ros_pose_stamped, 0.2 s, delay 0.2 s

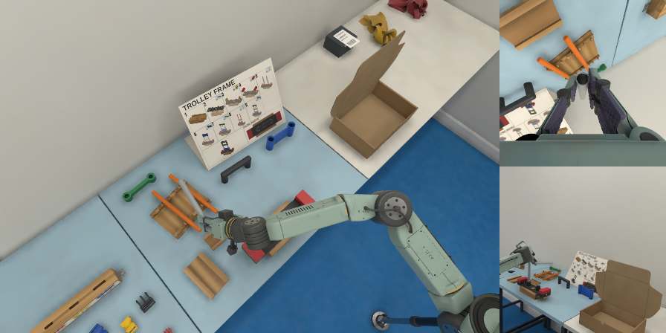R 928 324 167, 67 23 -70, 20 86 47, 19. Base. Camera 632 444 1142, 32 -33 -89, -68 -74 3
pose: {position: {x: 0.9280, y: 0.3241, z: 0.1668}, orientation: {x: 0.182, y: 0.905, z: 0.192, w: 0.334}}
gripper: {position: 0.0187}
base: {forward: 0.0000, left: 0.0000, turn_left: 0.000}

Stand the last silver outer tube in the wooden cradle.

pose: {position: {x: 0.8898, y: 0.2378, z: 0.2182}, orientation: {x: 0.411, y: 0.827, z: 0.329, w: 0.198}}
gripper: {position: 0.0089}
base: {forward: 0.0000, left: 0.0001, turn_left: 0.000}
